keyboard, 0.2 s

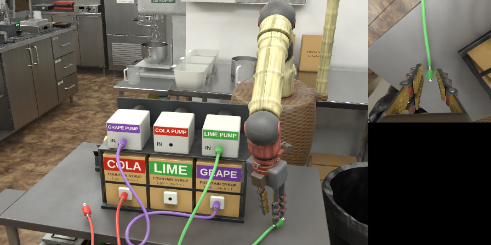R 237 623 896, 20 96 20, -70 -1 72, 28. Base. Camera 697, 0 38 93, 100 0 0

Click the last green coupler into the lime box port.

> d8 f14 w8 i1 l1
